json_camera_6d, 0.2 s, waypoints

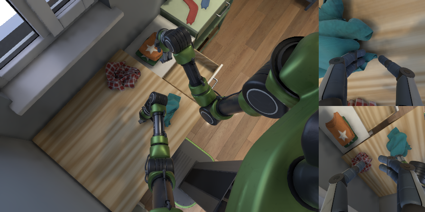R 11 -244 924, -11 24 97, 43 89 -17, 30, tips 0 -24 146, 12 23 146, -12 24 146. L -65 72 1156, 0 27 96, -82 55 -15, 29, tips 0 24 145, 12 -23 147, -12 -23 147. Base. Camera 1918, 3 -28 -96
{"right": {"position": [0.011, -0.244, 0.924], "rotation": [0.896, -0.399, 0.196, 0.431, 0.886, -0.169], "gripper": 0.030, "thumb": [0.000, -0.024, 0.146], "index": [0.012, 0.023, 0.146], "middle": [-0.012, 0.024, 0.146]}, "left": {"position": [-0.065, 0.072, 1.156], "rotation": [0.575, 0.789, -0.219, -0.818, 0.553, -0.154], "gripper": 0.029, "thumb": [0.000, 0.024, 0.145], "index": [0.012, -0.023, 0.147], "middle": [-0.012, -0.023, 0.147]}, "base": [0.000, 0.000, 0.000]}

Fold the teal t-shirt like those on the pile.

{"right": {"position": [0.011, -0.244, 0.924], "rotation": [0.896, -0.399, 0.195, 0.431, 0.886, -0.169], "gripper": 0.031, "thumb": [0.000, -0.025, 0.145], "index": [0.012, 0.023, 0.146], "middle": [-0.012, 0.023, 0.146]}, "left": {"position": [-0.065, 0.072, 1.159], "rotation": [0.575, 0.789, -0.219, -0.818, 0.553, -0.155], "gripper": 0.030, "thumb": [0.000, 0.024, 0.145], "index": [0.012, -0.023, 0.147], "middle": [-0.012, -0.023, 0.147]}, "base": [0.000, 0.000, 0.000]}
